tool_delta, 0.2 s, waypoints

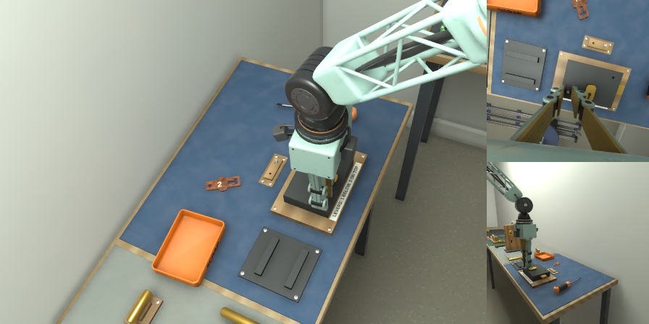R 45 921 544, 0 100 0, 37 0 93, 20. Camera 990, -11 82 57, 99 13 0

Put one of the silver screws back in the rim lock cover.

R501501493
